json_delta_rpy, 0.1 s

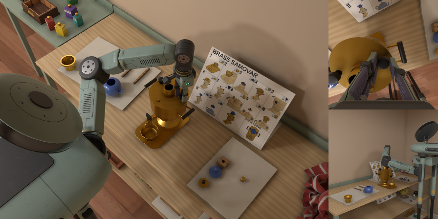R 693 -16 236, 0 0 -100, -40 -92 0, 25. Base. Camera 30 -544 1311, 42 40 -81, 68 -73 -1

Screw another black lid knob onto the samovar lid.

{"arm": {"grip": 0.00}}
